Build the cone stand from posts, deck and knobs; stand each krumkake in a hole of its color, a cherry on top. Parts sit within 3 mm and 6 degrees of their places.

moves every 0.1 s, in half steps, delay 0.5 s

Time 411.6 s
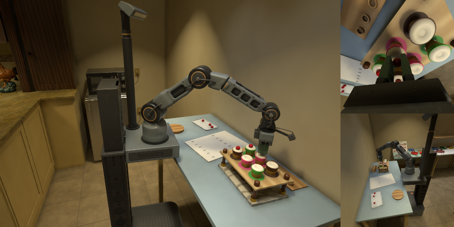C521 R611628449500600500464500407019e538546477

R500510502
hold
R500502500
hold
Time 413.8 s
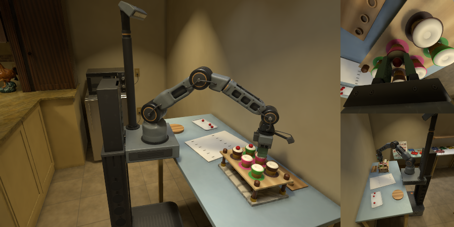C521 R611632450500600500464500407030e539547477

R482496601500486500500
R480500602500486500500
R480504602500486500500
R481506600502486500500
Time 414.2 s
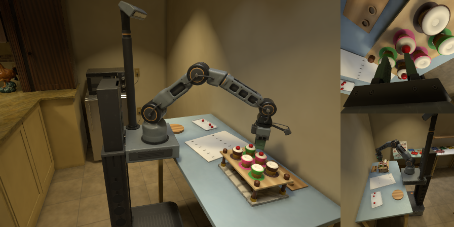C521 R610625459500600500467500405033e535541482

R482508601502488500500
R481508600502488500500
R480510602500486500500
R480512602500486500500
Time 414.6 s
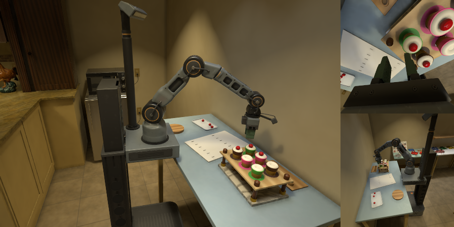C521 R605624481500600499477499403033e530535491

R482514601502486500500
R483516599502486500500
R481516600500488500500
R481516600500488500500
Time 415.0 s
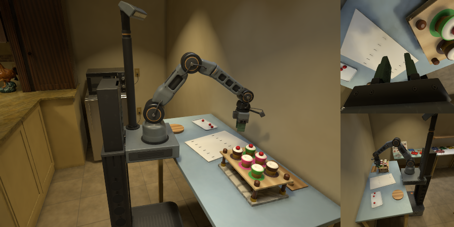C521 R601625503500600500487500401033e527532500

R482518601502486500500
R483520599502486500500
R481522598500488500500
R481522600500488500500
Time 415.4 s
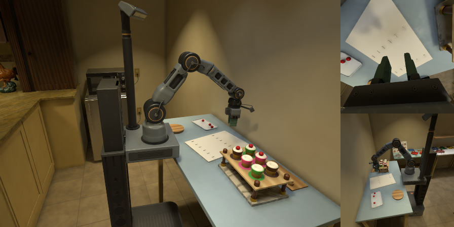C521 R596628526500600500498500400033e527533509

R481524598502486500500
R481528596502486500500
R481530596502488500500
R483532597500488500500
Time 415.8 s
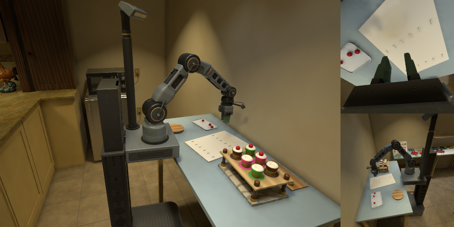C521 R592632548500600499508499400033e527536519

R483536595500488500500
R482540592502488500500
R483546582502490500500
R487548569500490500500
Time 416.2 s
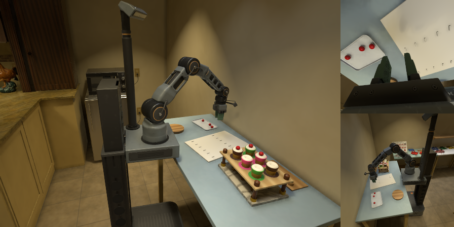C521 R587638570500600499518499402033e529542530

R493546545
R496538524502498498500
R499520508
hold
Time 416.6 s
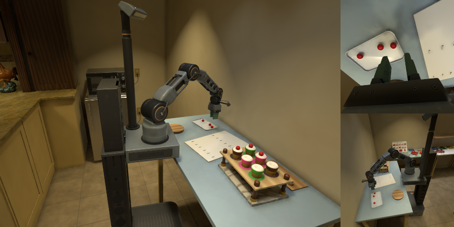C521 R583646591499600499527499404033e530552542

hold
hold
hold
R500522498500498500500
